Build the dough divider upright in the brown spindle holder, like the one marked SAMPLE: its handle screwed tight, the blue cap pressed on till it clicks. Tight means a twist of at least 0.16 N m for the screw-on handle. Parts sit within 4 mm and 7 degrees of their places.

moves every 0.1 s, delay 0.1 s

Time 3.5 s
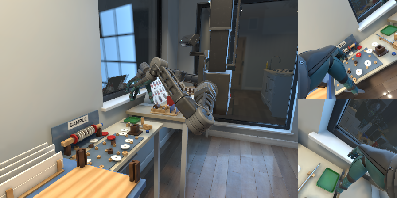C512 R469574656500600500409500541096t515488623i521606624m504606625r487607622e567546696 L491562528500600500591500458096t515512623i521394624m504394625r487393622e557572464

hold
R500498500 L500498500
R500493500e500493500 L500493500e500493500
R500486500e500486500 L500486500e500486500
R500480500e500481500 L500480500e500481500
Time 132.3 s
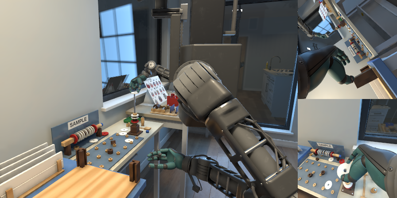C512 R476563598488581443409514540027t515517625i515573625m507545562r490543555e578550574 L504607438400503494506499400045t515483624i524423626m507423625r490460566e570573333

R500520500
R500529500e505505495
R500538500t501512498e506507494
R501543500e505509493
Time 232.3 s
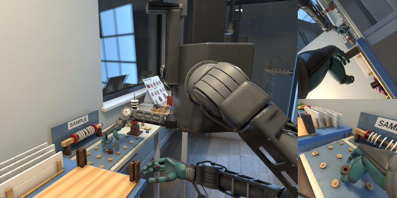C512 R446631516504590457400500490031t515515624i515579625m507544574r490540566e554591520 L501607415405503469531499405045t515483624i524423626m507423625r490460566e592573330

R500506500
R500502500
hold
hold
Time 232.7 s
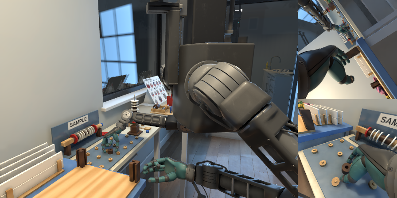C512 R446634516504590458400500490031t515515624i515579625m507544574r490540566e554592519 L501607415405503469531499405045t515483624i524423626m507423625r490460566e592573330

Rt500506500i500495500
hold
hold
Rt500504500i500496500
Rt500504500i500496500
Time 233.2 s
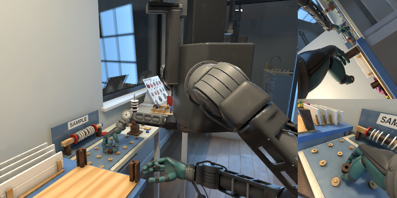C512 R446634516504590458400500490023t515521624i516574625m507544574r490540566e554592519 L501607415405503469531499405045t515483624i524423626m507423625r490460566e592573330

Rt500504500i500496500
Rt500504500i500496500
Rt500504500i500496500
Rt500501500i500495500
R501499500t500504499i500496499m500500499
R504494499t501510498i501491498m500500497r500500497
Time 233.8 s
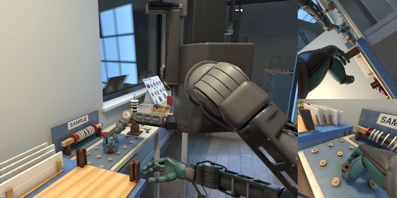C512 R446634516504590458400500490016t515525625i515569626m507544574r490540566e554592519 L501607415405503469531499405045t515483624i524423626m507423625r490460566e592573330

R509487497t501515496i502488496
R520479496m500500497r500500497
R530473498500501500500t501515496i502486496m500500497r500500497
R530468511500506500500i501485496m500500497e529489493
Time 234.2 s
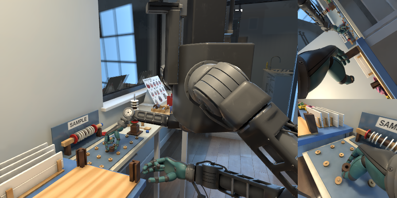C512 R450629515504591458400500491014t515527624i516568625m507544571r490540563e559590518 L501607415405502469531499405045t515483624i524423626m507423625r490460566e592573330

R522464526500511500500t501515496i501484496m500500497r500500497e522491495
R516463535500513499500m500500497r500501497
R513463539500513499500m500500497
R513463539499512500500m500500497r500501498
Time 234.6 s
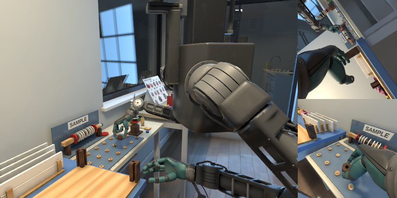C512 R460614524498591458400500504014t515527624i515568625m507544567r490541559e569586517 L501607415405502469531499405045t515483624i524423626m507423625r490460566e592573330

R513464538500512500500
R513464538500512500500m500501498r500501498
R513464538500512500500
R513464538500512500500
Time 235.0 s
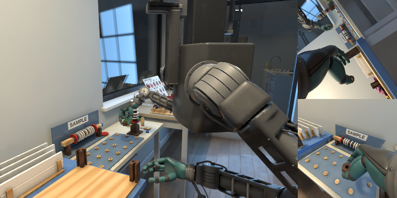C512 R466598541490591459403500523014t515527624i515568625m507544564r490542557e571583520 L501607415405503469531499405045t515483624i524423626m507423625r490460566e592573330

R513464538500512500500
R512463538500512500500
R512464538500512500500
R513465539500513500500
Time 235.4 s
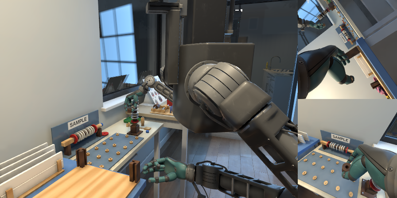C512 R472582557483591461408500540014t515527624i515568625m507545563r490542556e571580526 L501607415405503469531499405045t515483624i524423626m507423625r490460566e592573330

R514466540500514500500
R514469541500515500500
R515472543500515499500
R516478546500513499500
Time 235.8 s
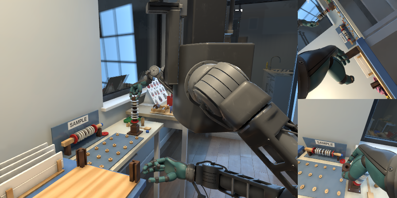C512 R478568575475590465419500558014t515527624i515568625m507545563r490542556e570575534 L501607415405503469531499405045t515483624i524423626m507423625r490460566e592573330

R515486548501511500500
R513495547501512500500
R509501541500514500500
R499500523500513500500
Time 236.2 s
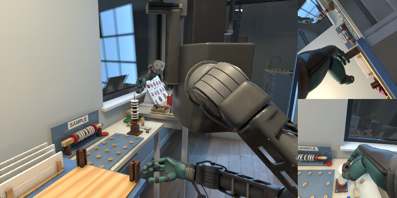C512 R485561595470591470431500572014t515527624i515568625m507545563r490542556e568571540 L501607415405503469531499405045t515483624i524423626m507423625r490460566e592573330

R490496505501509500500
R490496498501505500500
hold
hold
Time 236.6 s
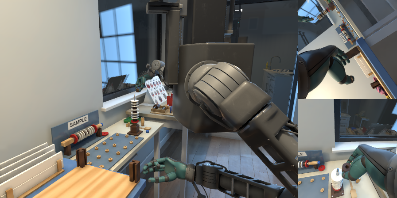C512 R483560601466591475442500581014t515527624i515568625m507545563r490542556e567570542 L501607415405503469531499405045t515483624i524423626m507423625r490460566e592573330

hold
R493501493
R486502488501500500500t500515496m500500499r500501500
R486503488
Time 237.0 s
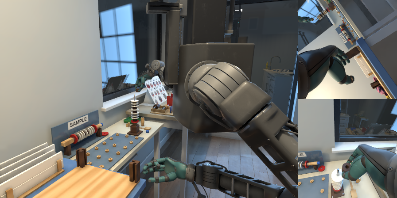C512 R482560600466591475442500581014t515527624i515568625m507545563r490542556e566570542 L501607415405503469531499405045t515483624i524423626m507423625r490460566e592573330

R489504491
R494506494
R498508498
R500511500
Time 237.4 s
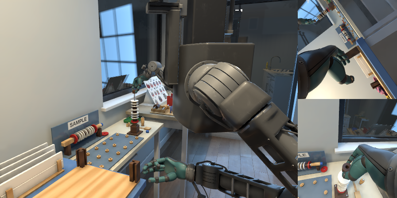C512 R477562596466591476442500581014t515527624i515568625m507545562r490543556e566571542 L501607415405503469531499405045t515483624i524423626m507423625r490460566e592573330

R500514500
R500519500
R500523500
R500519500
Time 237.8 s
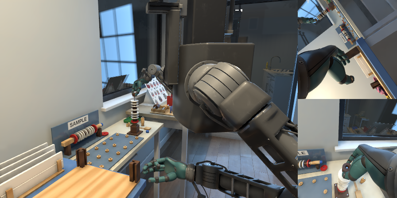C512 R477568596466591476442500581014t514527624i515568625m507545562r490543556e566573539 L501607415405503469531499405045t515483624i524423626m507423625r490460566e592573330

R500512500
R500505500
R500502500
hold
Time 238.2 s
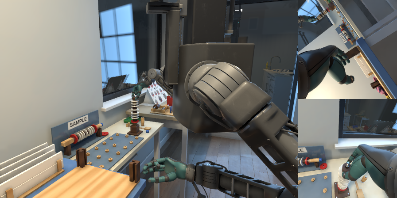C512 R477574596466591476442500581014t514527624i515568625m507545562r490543556e567575536 L501607415405503469531499405045t515483624i524423626m507423625r490460566e592573330

hold
Rt501512497i502488497
Rt500504499i500496499
Rt500499500i500501500
R501498501t500497500i500503500
R505492504t500495500i500505500
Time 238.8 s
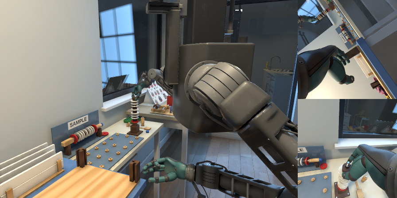C512 R477574596466591476442500581016t514526624i515569625m507545562r490543556e567575536 L501607415405503469531499405045t515483624i524423626m507423625r490460566e592573330

R508484508t500483500i500516500m500499505r500498504e503491508
R504478510500502500500t500486500i500513500m500499506r500499505
R494477509500505500500m500501507r500499505
R475483499500507500500m499500506r500499505
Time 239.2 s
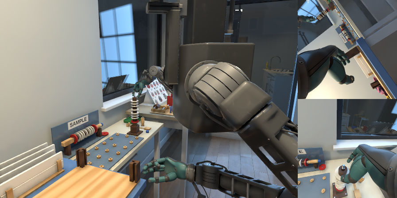C512 R479568598465591477443500582035t514512624i515582625m507544566r490542559e567572539 L501607415405503469531499405045t515483624i524423626m507423625r490460566e592573330

R459490489500508500500t501499500m499500505r500499505
R452504485500508500500m500499504r500499504
R454517486500508500500
R460530487500509500500
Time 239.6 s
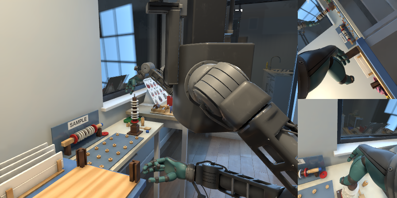C512 R464565596463591480452500588039t515509624i515584625m506544573r490541565e560570546 L501607415405503469531499405045t515483624i524423626m507423625r490460566e592573330

R466538489501510501500
R471543490500510501500e492508496
R475546491500510500500e492508495
R477547493500509500500e490511493
